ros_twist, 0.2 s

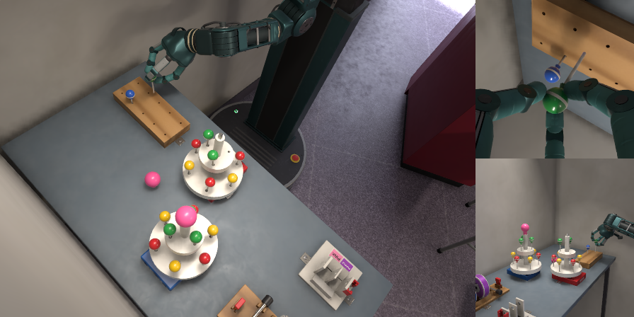R 445 -191 136, 58 -34 -74, 32 93 -17, 21, tips 0 -18 152, 17 10 153, -16 9 152. Camera 872 328 913, -45 -20 -87, -64 75 15

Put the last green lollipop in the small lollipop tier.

twist: {linear: {x: 0.007, y: 0.207, z: 0.071}, angular: {x: -0.01, y: 0.00, z: 0.11}}
gripper: {position: 0.006}
thumb: {thumb_x: 0.000, thumb_y: 0.000, thumb_z: 0.000}
index: {index_x: 0.000, index_y: 0.000, index_z: 0.000}
middle: {middle_x: 0.000, middle_y: 0.000, middle_z: 0.000}
